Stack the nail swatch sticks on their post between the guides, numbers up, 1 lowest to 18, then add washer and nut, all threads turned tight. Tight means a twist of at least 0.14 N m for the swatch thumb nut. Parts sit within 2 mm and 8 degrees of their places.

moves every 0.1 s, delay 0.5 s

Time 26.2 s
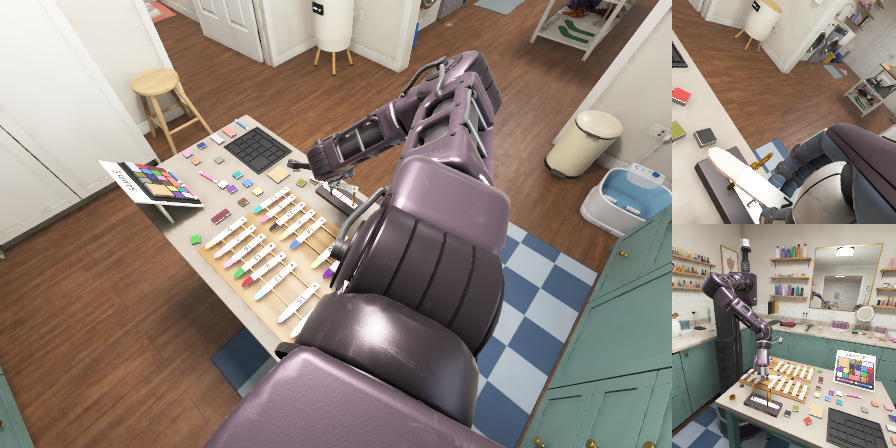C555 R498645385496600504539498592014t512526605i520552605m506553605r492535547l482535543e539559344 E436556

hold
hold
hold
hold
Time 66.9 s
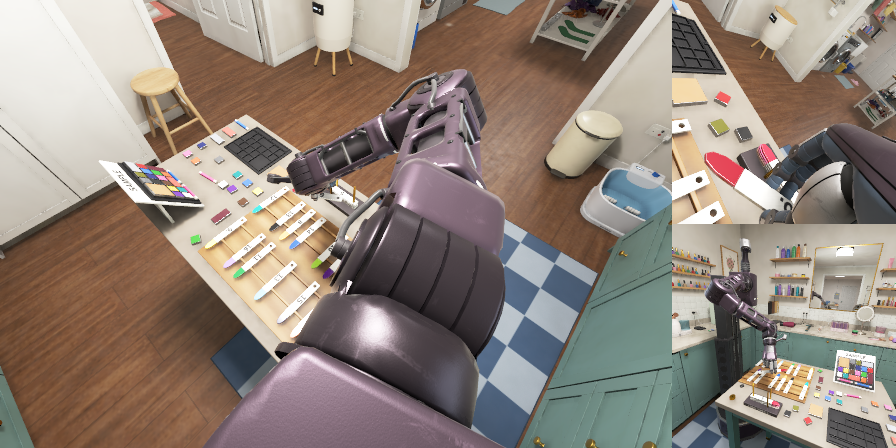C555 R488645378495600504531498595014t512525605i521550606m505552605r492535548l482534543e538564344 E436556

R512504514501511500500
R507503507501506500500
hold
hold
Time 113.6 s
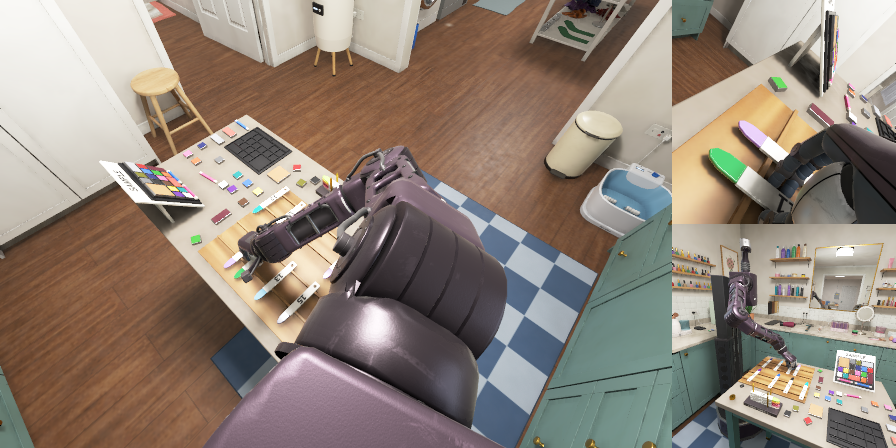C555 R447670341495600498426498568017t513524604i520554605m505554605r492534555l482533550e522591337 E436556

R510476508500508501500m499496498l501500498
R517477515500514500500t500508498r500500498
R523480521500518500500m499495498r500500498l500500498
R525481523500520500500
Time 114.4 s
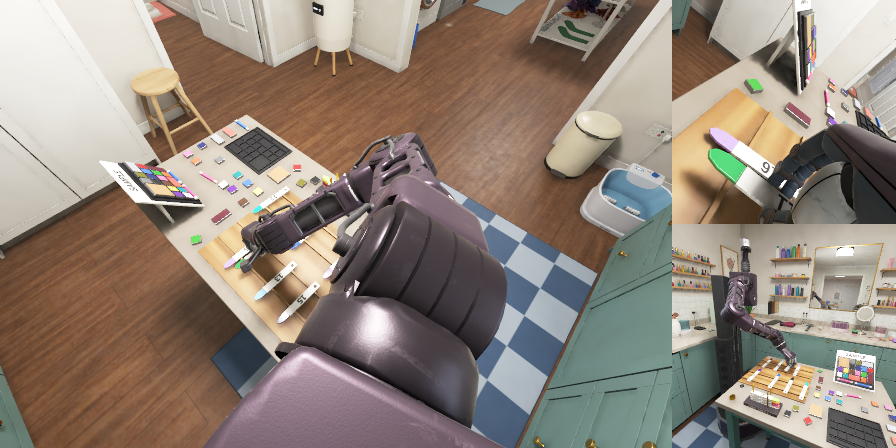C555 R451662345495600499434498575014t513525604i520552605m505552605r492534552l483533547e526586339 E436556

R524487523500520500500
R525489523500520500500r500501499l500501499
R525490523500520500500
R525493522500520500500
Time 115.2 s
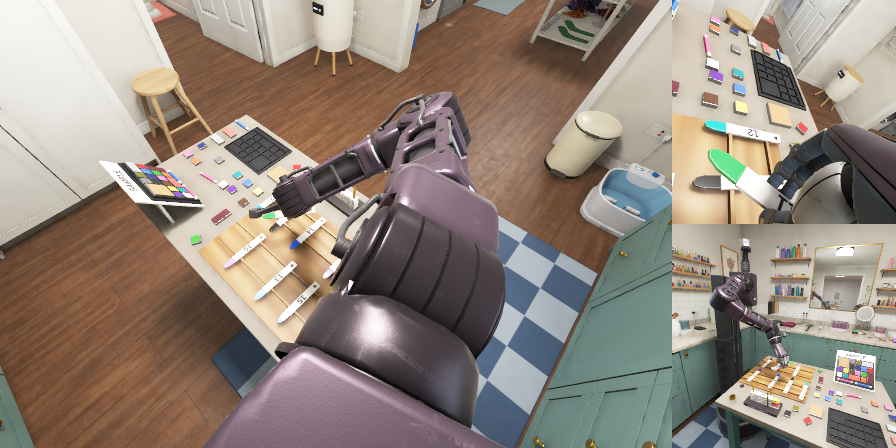C555 R471648365494600501486498599014t513525604i520551605m505552605r492534548l482534544e535571343 E436556

R525500523500521500500
R525500522500520500500
R524500522500520500500
R524500522500520500500
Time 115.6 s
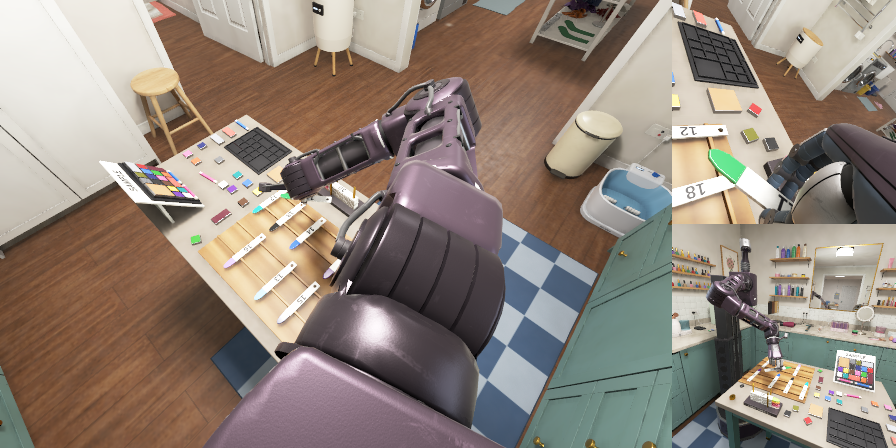C555 R481646375495600502515498599014t513525604i520551605m505552605r492534548l482535543e537567344 E436556

R522501521500518499500e496498502
R518502516501514499500
R511503510501510500500
R505502504
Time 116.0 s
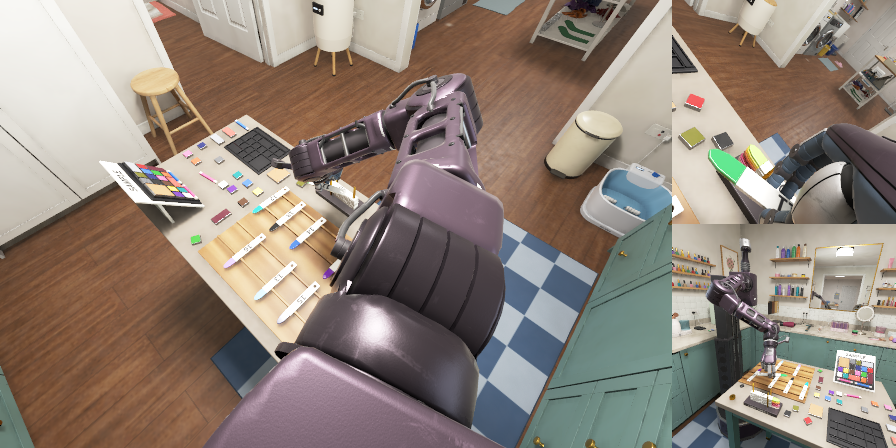C555 R491645385495600503544499590014t513525604i520551605m505552605r492535547l482535543e537565344 E436556

hold
hold
hold
R500505498
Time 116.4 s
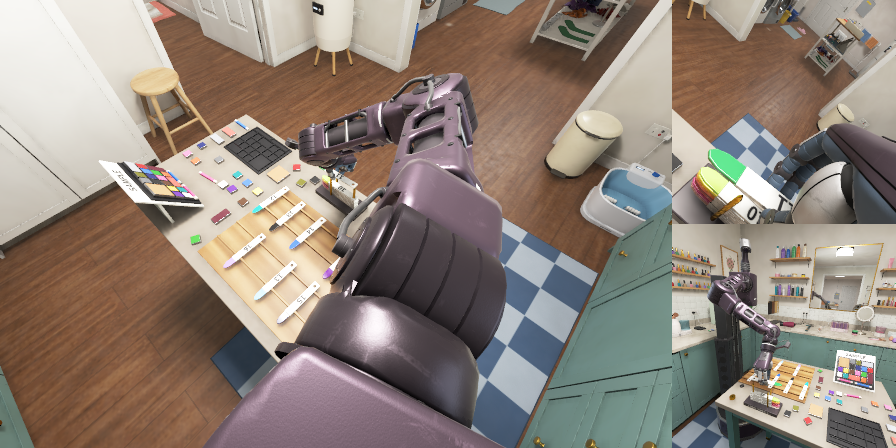C555 R500645393497600504565499576014t513525604i520551605m505552605r492535547l482535543e535566344 E436556

R499510498500500499500
R499512499
R500511500
R500510499i498495499r500501500
R501509499
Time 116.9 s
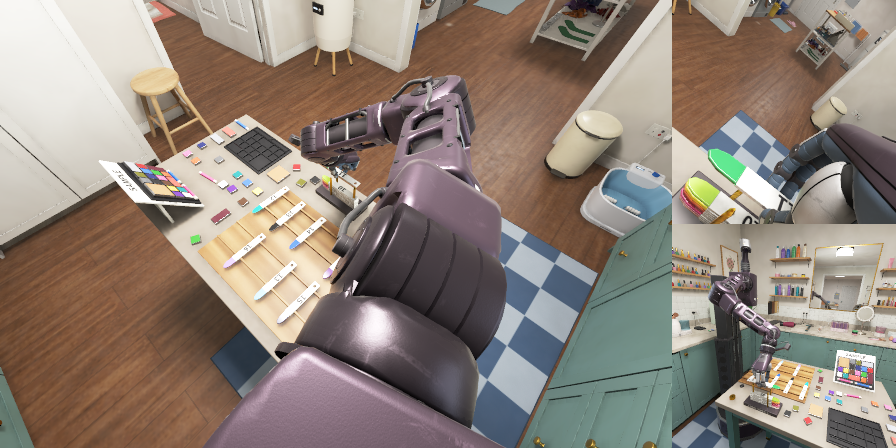C555 R501646395497600505568499573014t513525604i520551605m505552605r492535547l482535543e535566344 E436556

hold
hold
hold
R500508499
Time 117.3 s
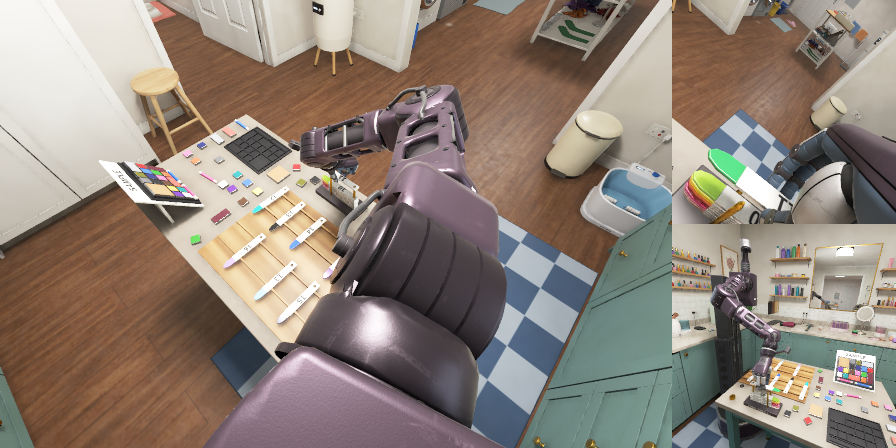C555 R501650394497600505568498574014t513525604i520551605m505552605r492535547l482535543e534570344 E436556

R500515499
R500519499
R500518499
R500511499
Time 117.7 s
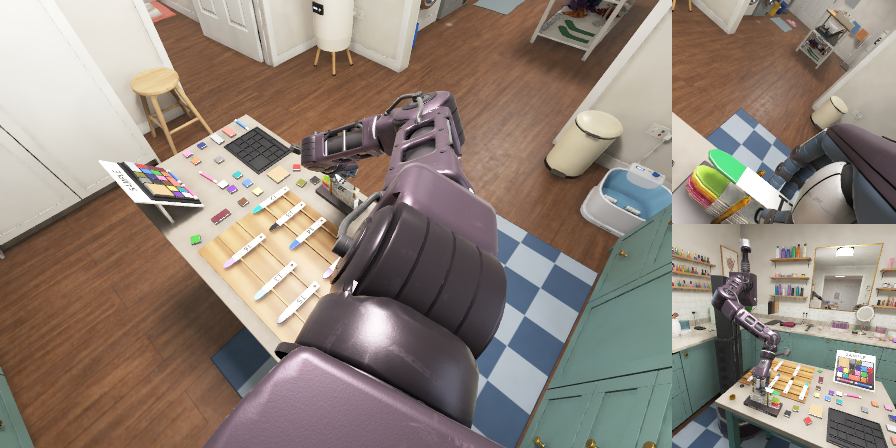C555 R501652394498600505568498573014t513525604i519552606m505552605r492536547l482535543e533572343 E436556

R500504499
hold
hold
Rt500504499i500497499m500498499
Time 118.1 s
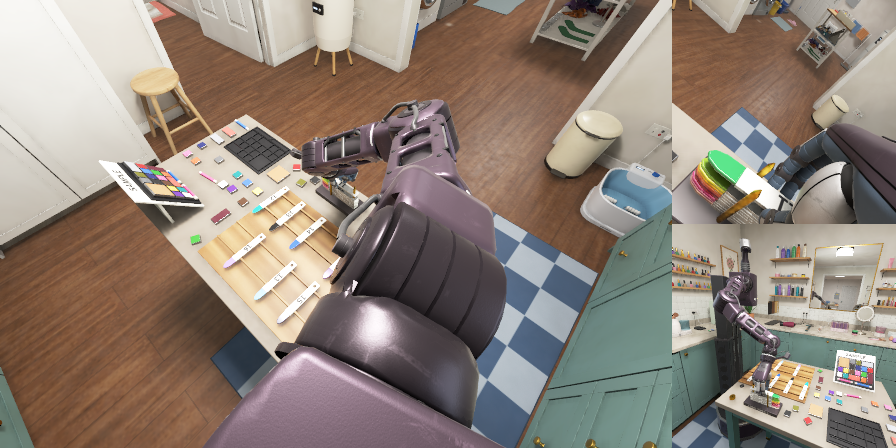C555 R501657395498600505568498573014t513525604i519552606m505552605r492536547l482535543e531575342 E436556

R500500499t500501500i500500501m500499500
Rt500498500i500502500m500502500
R500498499t500496500i499504500m500504500
R500487499t500494500i500508499m500507500r500500501l500500501
R499475499500499500500t500496500r500499504l500499503
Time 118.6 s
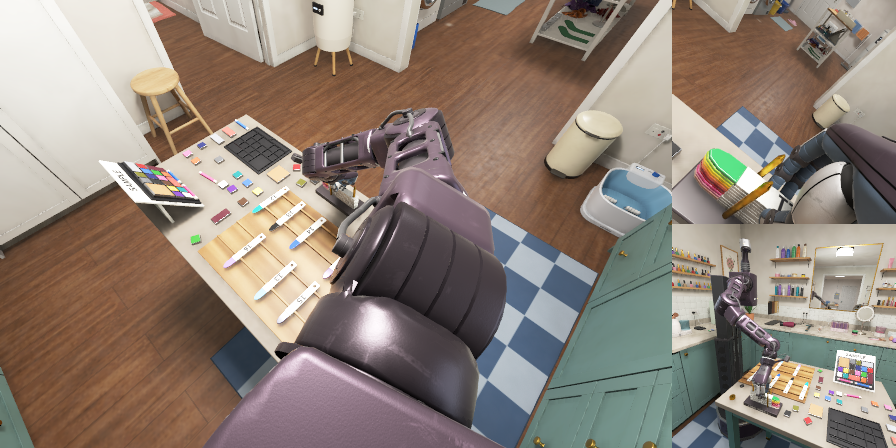C555 R501659395498600505568498573014t513525604i519552606m505552605r492536547l482535543e530577342 E436556

R495469499500496500500t500499500i501503499m500503500r500499503l500499502
R491470499500491500500r500499505l500499504
R485481498500486500500
R481493497500483500500l501499503
R478500497500481500500r500500502l501499502
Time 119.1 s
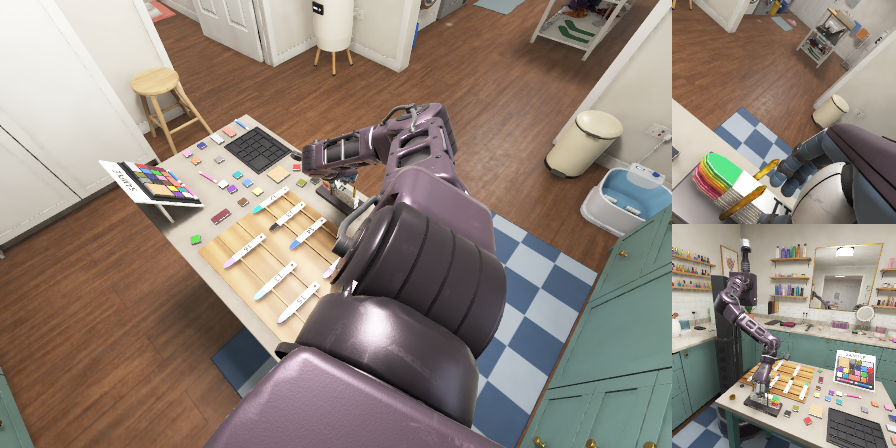C555 R501656394498600505568498574024t512520604i519557606m505557605r492536548l482535544e531576342 E436556

R478502498500481500500l500500501
R479502498501481501500l500500501
R479502497501481501500r500499501
R479502496500481500500
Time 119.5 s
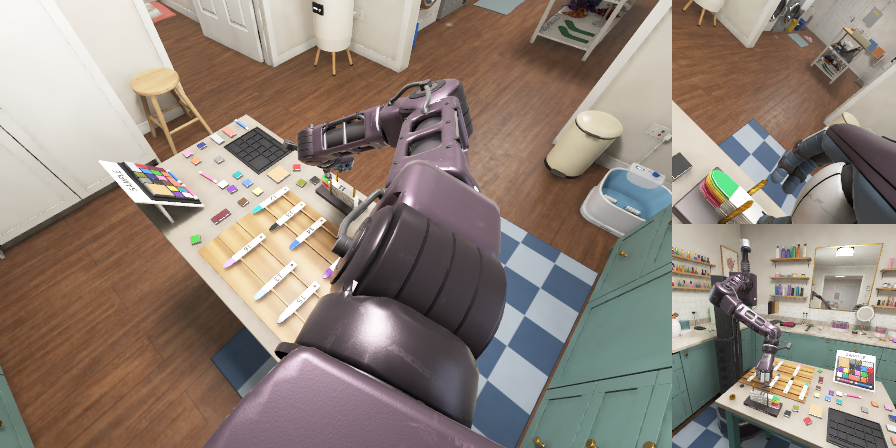C555 R498646394497600504559498581026t513520604i520559605m505559605r492534552l482533547e535567344 E436556

R478504497500480500500
R478506497500481500500
R479507497500481500500
R479508497500481501500
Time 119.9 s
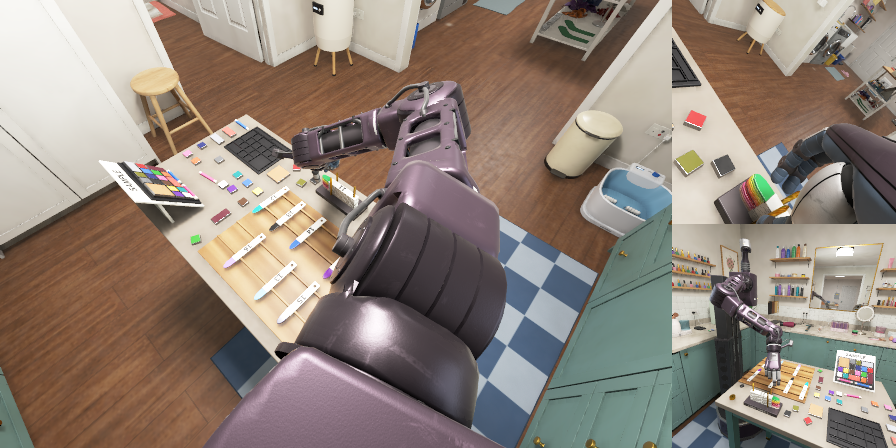C555 R489646394496600504535498594026t513520604i520559605m505559605r492534554l482533549e534568344 E436556

R479510498501481501500
R478512498501481500500
R479514497500481500500
R479515497500481500500
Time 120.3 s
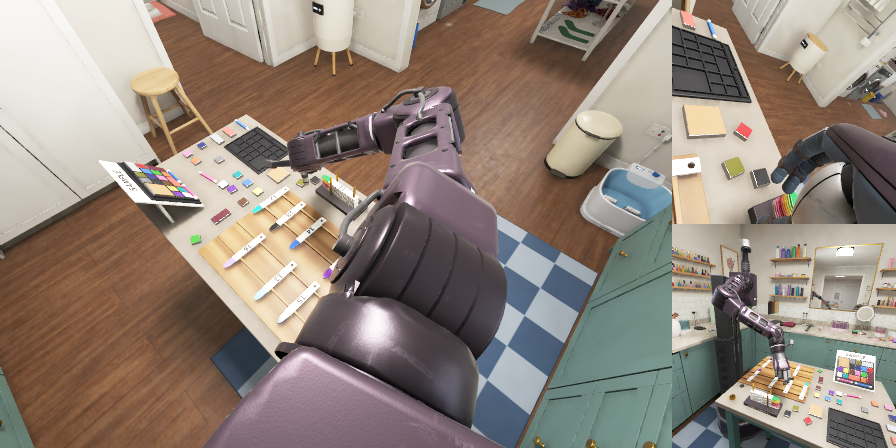C555 R478648392495600502505498600026t513520604i520559605m505559605r492534555l482533550e533570344 E436556

R479517497500481500500
R478517497500481501500
R479518497500481500500
R479518497500481500500
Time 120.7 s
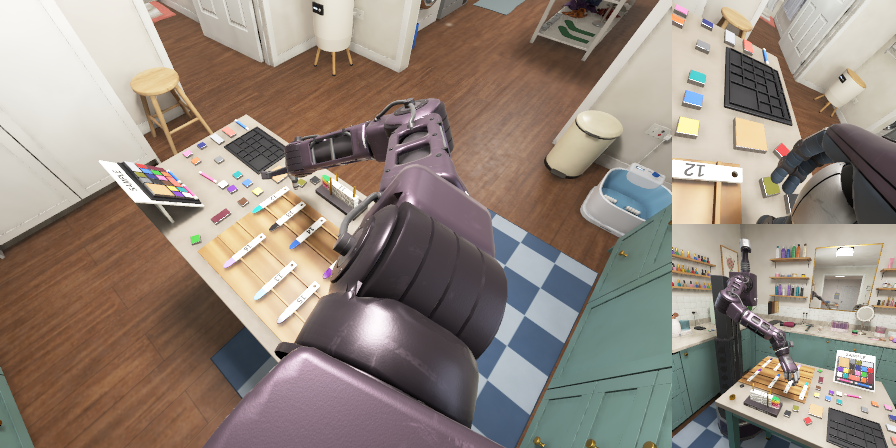C555 R469652392495600501477498597026t513520604i520559605m505559605r492534555l482533550e530574343 E436556

R479517497500481500500e475503501
R482514498501484501500e476500501
R487509499501488500500e481499501
R493506499501493500500
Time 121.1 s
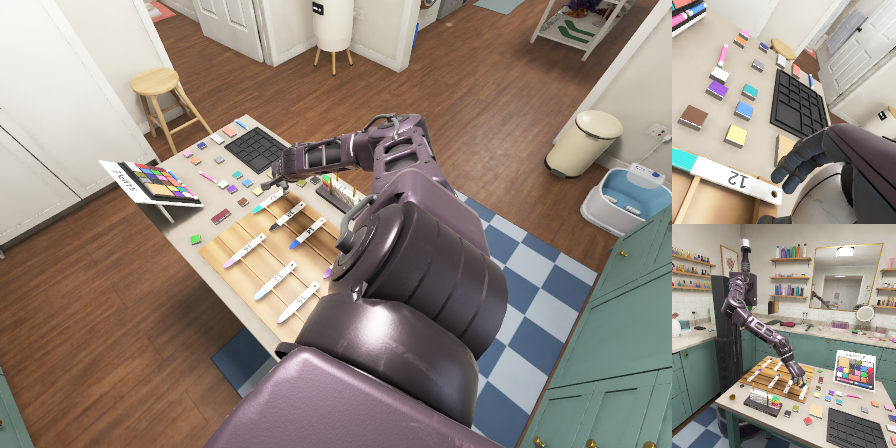C555 R460659391494600499451498587026t513520604i520559605m505559605r492534555l482533550e524580342 E436556

hold
hold
hold
R500506500
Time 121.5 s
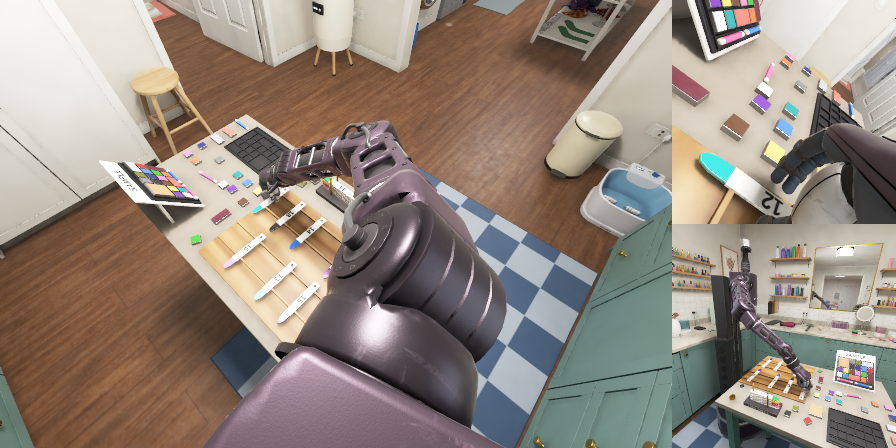C555 R453666390495600498432498573026t513520604i520559605m505559605r492534555l482533550e514583342 E436556

R500511501
R500510501
hold
hold
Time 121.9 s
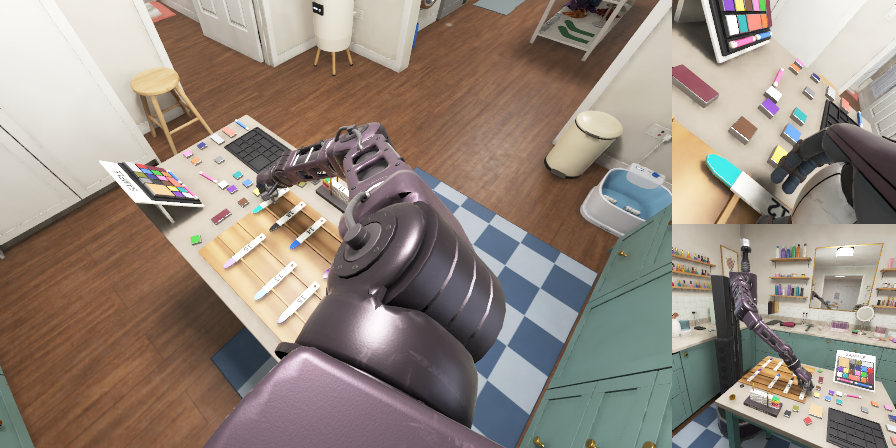C555 R451667390495600498429497570026t513520604i520559605m505559605r492534555l482533550e511584341 E436556

hold
Rt500505500i500496500m500495500
hold
Rm500495500
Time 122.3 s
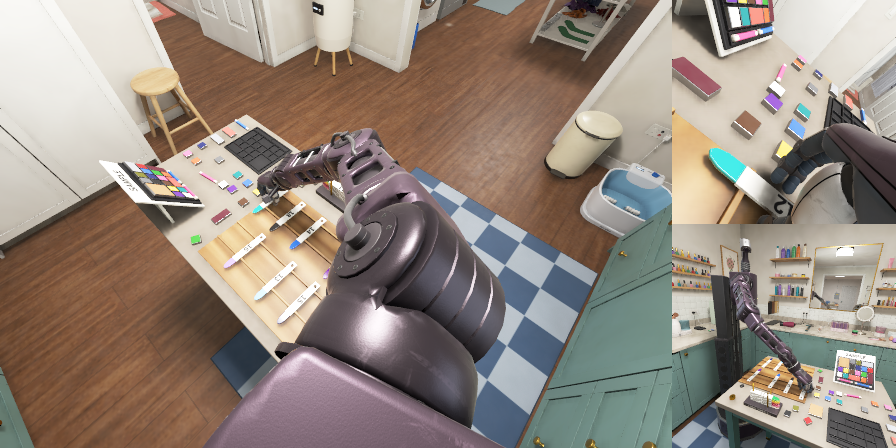C555 R451670391495600498429497570026t513520604i520559605m505559605r492534555l482533550e509586340 E436556

Rt500504500i500496500m500495500
Ri500496500m500495500
Rt500499500m500499500
Rt500502499i500501500m500498499
Rt501508498i500499499m500497498r500500499l500500499
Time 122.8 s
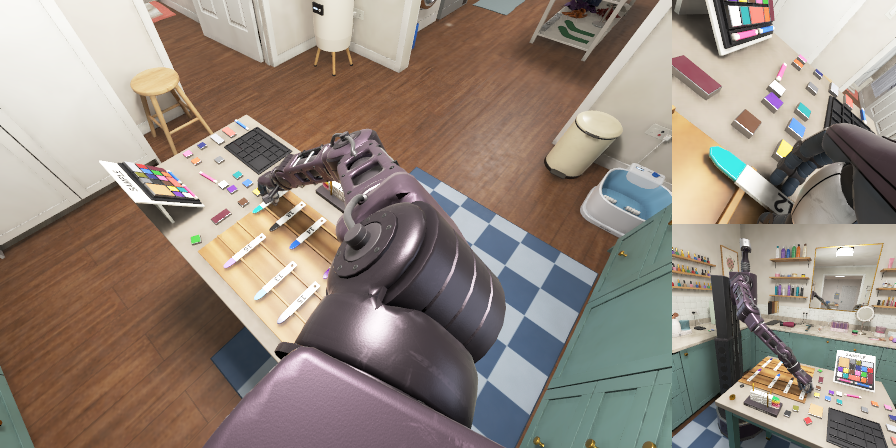C555 R451670391495600498429497570022t513522604i520557605m505557605r492534555l482533550e509586340 E436556

R500499500t501511497i499498499m500496498r500500497l501500498
R502490499500502500500i499496499
R506479499500505500500t500508498m500495498l501500498
R514476500500511500500r500500498l500500498
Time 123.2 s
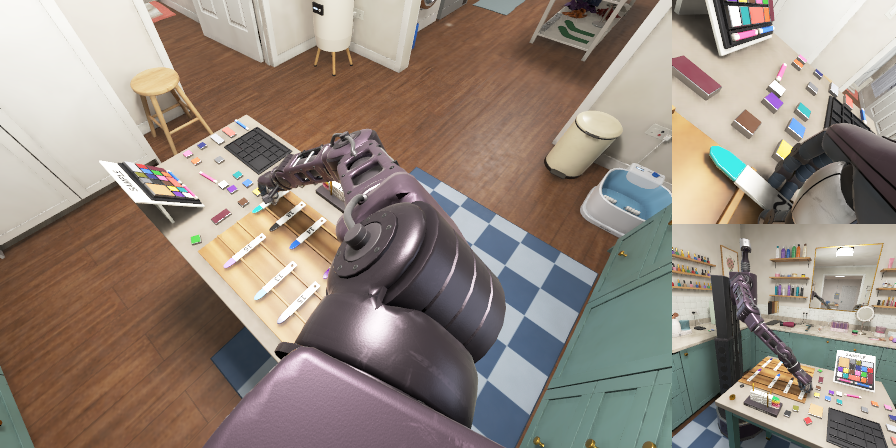C555 R451670391495600498429497570016t513524605i520553605m505552606r492534555l482533550e509586340 E436556

R519478501500516500500r500500498
R522480501500519500500r500500498l500500498
R522481501500520501500
R522481501500520501500r500500498l500501498
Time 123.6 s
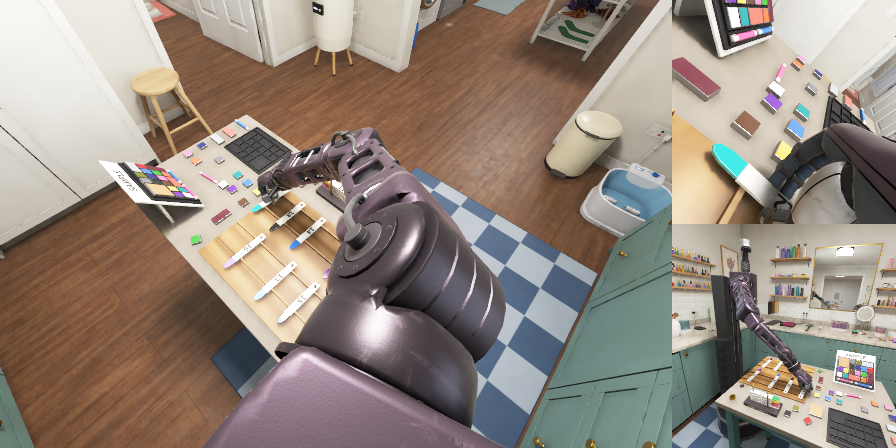C555 R451669391495600498429498570014t513526604i520553605m505552605r492534553l482533548e510585341 E436556

R522482500500520500500
R523484500500520500500
R523486500500520500500r499501499l500501499
R523488501499520500500
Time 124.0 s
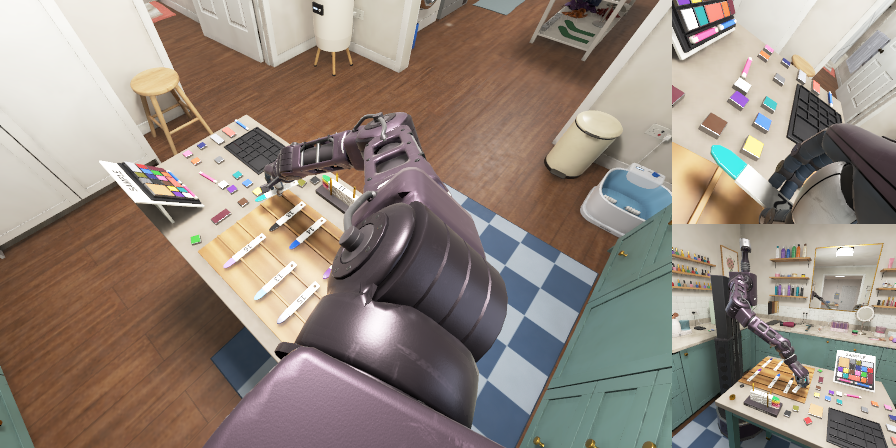C555 R458659391495600499445498584014t513526604i519553605m506552605r492533551l482533546e521579343 E436556

R523490501499520500500
R523492500500520500500
R522494500500519500500i500497499r500501499l500501499
R522496501500519500500
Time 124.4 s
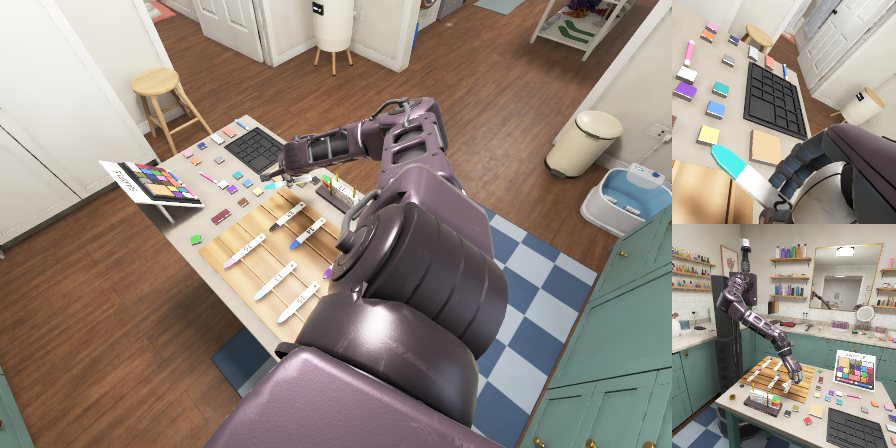C555 R466652392494600501468497595014t513526604i519553605m506552605r492533549l482534544e529573344 E436556

R522498500500520500500
R523499500500520500500
R523499501499519500500
R522500501499520500500
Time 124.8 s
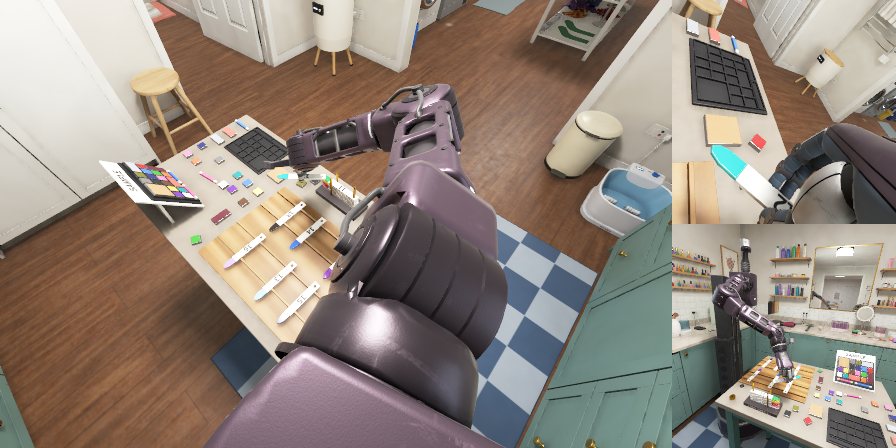C555 R477647393494600502500498600014t513526604i519553605m506552605r491534548l482534544e533569344 E436556

R522500501500520500500
R522500500500520499500
R522500500500519499500
R518502500500516500500
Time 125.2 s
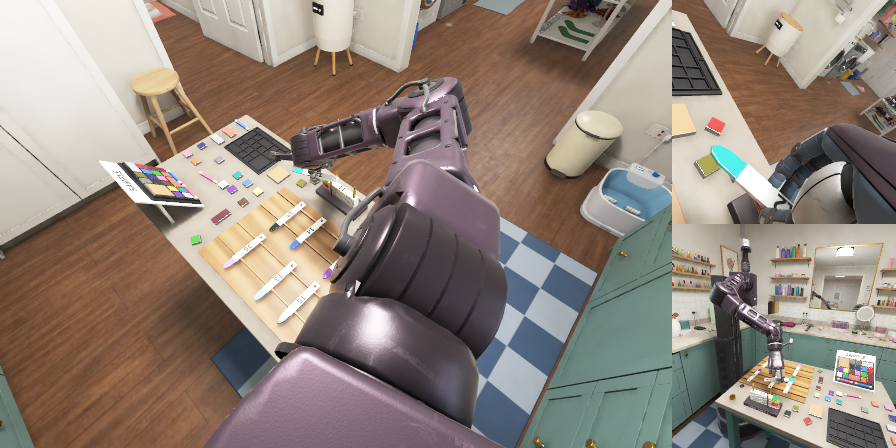C555 R486645393495600504528498596014t513526604i520553605m506552605r491535547l482535543e534567344 E436556

R514504500500512500500
Re499496501
hold
R500500499
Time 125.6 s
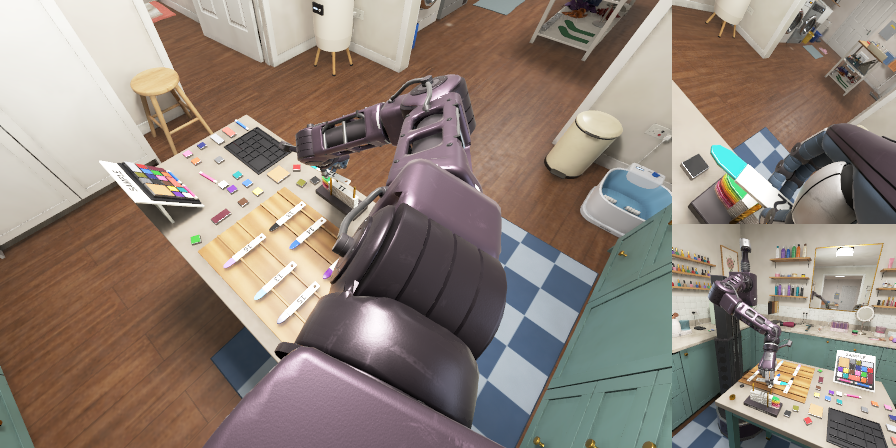C555 R495645394496600504554499584014t513526604i520553605m506552605r491535547l482535543e535566344 E436556

hold
hold
R501504499500497500500
R501509498500494500500
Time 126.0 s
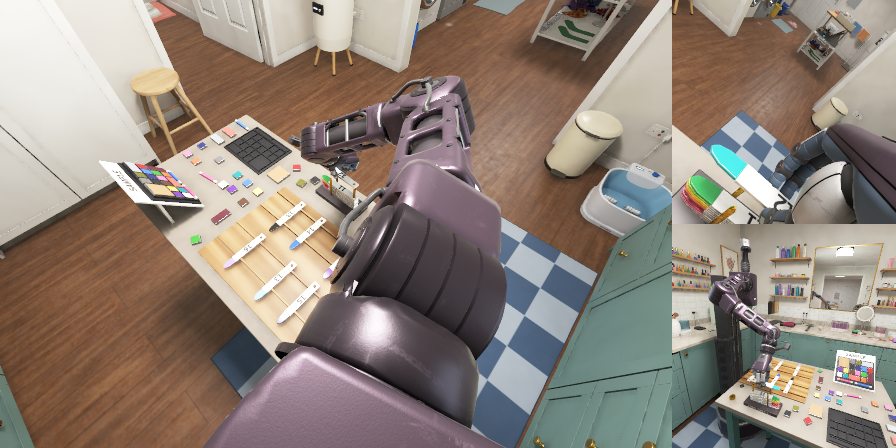C555 R501646394497600505568499574014t513526604i520553605m506552605r491535547l482535543e535566344 E436556

R501511498
R500511499
R500510499
R500509499
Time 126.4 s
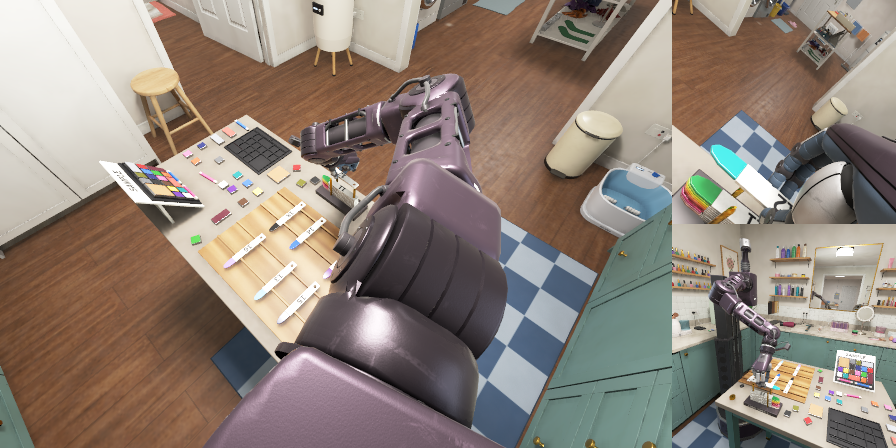C555 R501646394497600505567499574014t513526604i520553605m506552605r491535547l482535543e535566344 E436556

hold
R500502499
hold
hold
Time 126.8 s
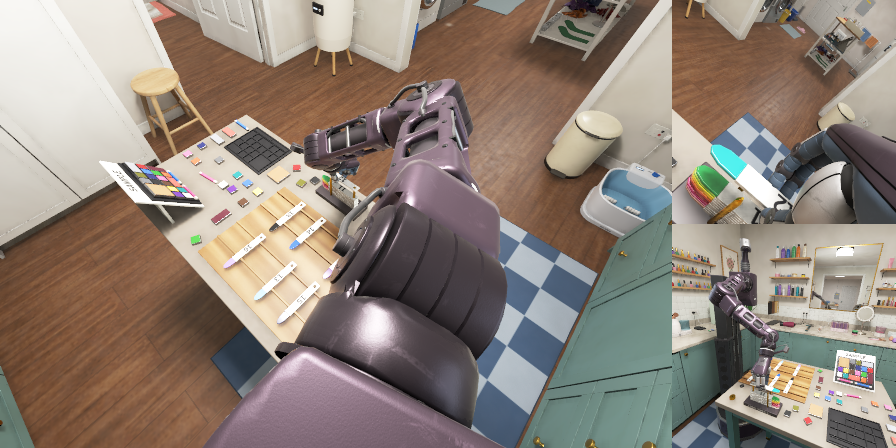C555 R501651394497600504563499577014t513526604i520553605m506552605r491535547l482535543e534568344 E436556

R500506499
R500512499
R500515498
R500514498
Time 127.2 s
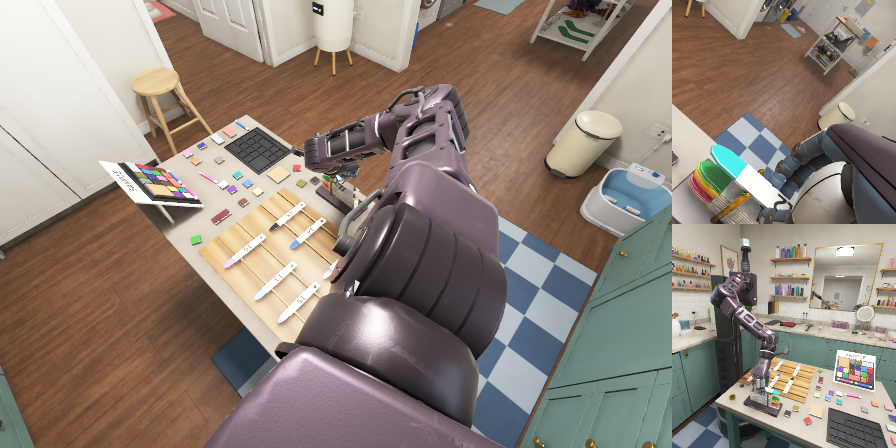C555 R501652394497600504563499577014t513526604i520553605m506552605r491535547l482535543e534569344 E436556

R500509499
hold
hold
hold
Rt500504499i500498500m500498499
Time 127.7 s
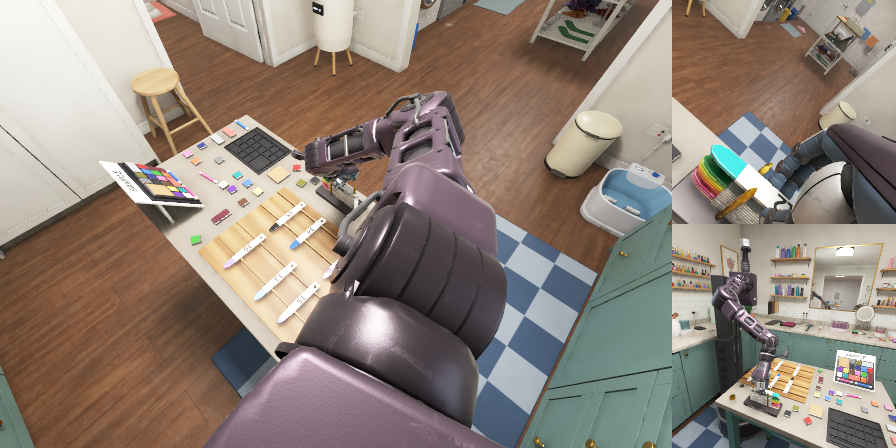C555 R501656394497600504563499577014t513526604i520553605m506552605r491535547l482535543e533572343 E436556

R500499499t500501500i500499500m500499500
Rt500498500i500502500m500502500
R500497499t500496500i500504500m500504500
R500486499t500496500i500504500m500504500
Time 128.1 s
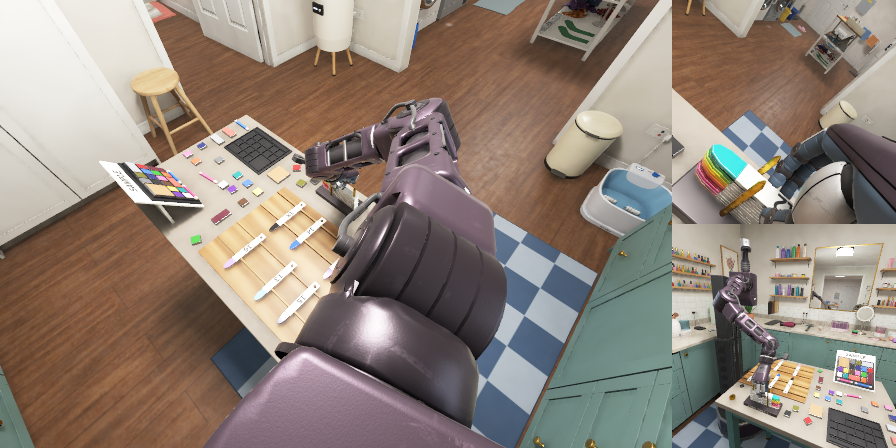C555 R501658394497600504563499577014t513526604i520553605m506552605r491535547l482535543e532574343 E436556

R499474497501499500500i500502500m500505500r500500501l500500501
R495472489501494499500i500501500m500503500r500499503l500498502
R489478480500487499500t500499500i500501500l501497503
R485488473500483500500r500499506l500499503
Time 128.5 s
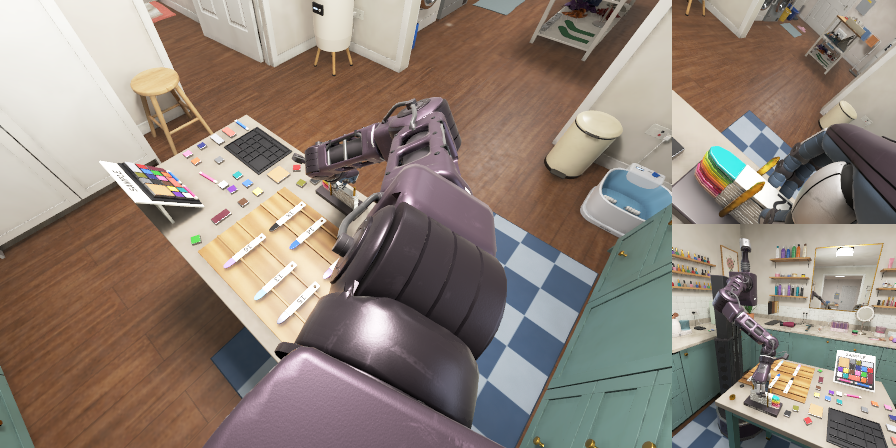C555 R501658394497600504563499577016t513525604i520554605m506553606r491535547l482535543e532574343 E436556

R483497469500481500500l500500502
R482501468500480500500l500500501
R481502468499479500500r500500502l500500501
R481502468499479500500l500500501
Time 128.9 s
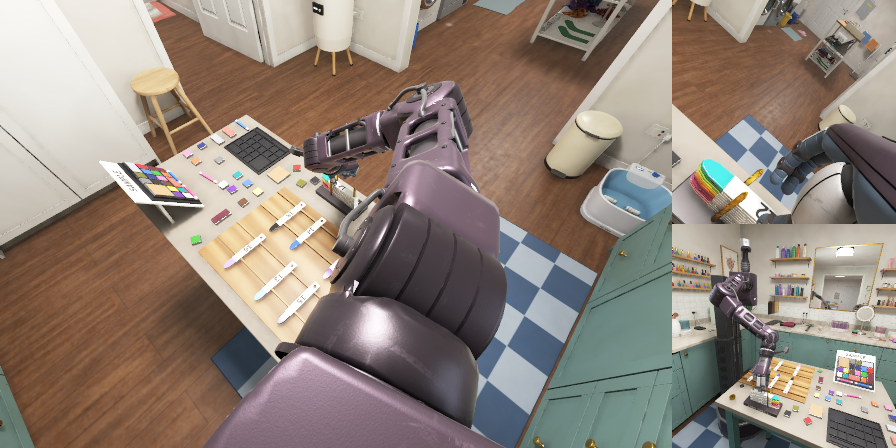C555 R501651393497600505562498578024t513521604i520557605m506558605r492535548l481535543e535567344 E436556

R482503468500480500500r500500501l500500501
R482504468500480500500l501500501
R482506468500480501500l501500501
R482508468500480501500l500500501
